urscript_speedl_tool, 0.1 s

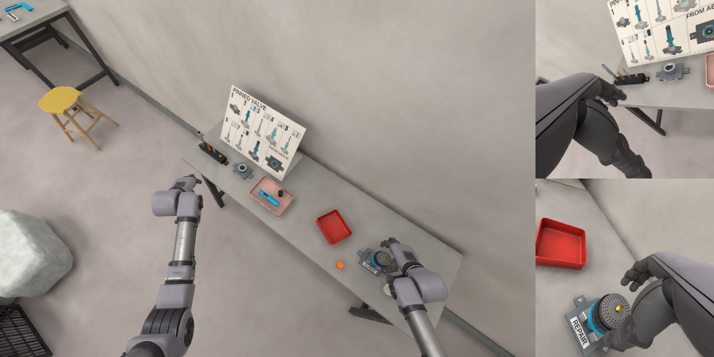R 443 899 123, 0 100 0, 14 0 99, 72, tips 15 3 124, 24 90 125, 5 91 125, -11 40 66, -27 38 59. L -276 817 339, 0 100 0, 4 0 -100, 96, tips 15 12 123, 26 -105 124, 5 -106 125, -16 -106 122, -40 -102 103. Base. Camera 1034, 0 89 45, 100 0 0

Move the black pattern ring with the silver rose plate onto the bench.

speedl(in_tool([0.002, -0.002, 0.065, 0.00, 0.00, 0.00]), a=5) # right
rq_move(63) # right
set_thumb([0.000, 0.000, 0.000]) # right
set_index([0.000, 0.000, 0.000]) # right
set_middle([0.000, 0.000, 0.000]) # right
set_ring([0.000, 0.000, 0.000]) # right
set_little([0.000, 0.000, 0.000]) # right
speedl(in_tool([0.000, 0.000, 0.000, 0.00, 0.00, 0.00]), a=5) # left
rq_move(0) # left
set_thumb([0.000, 0.000, 0.000]) # left
set_index([0.000, 0.000, 0.000]) # left
set_middle([0.000, 0.000, 0.000]) # left
set_ring([0.000, 0.000, 0.000]) # left
set_little([0.000, 0.000, 0.000]) # left
set_base([0.000, 0.000, 0.00])
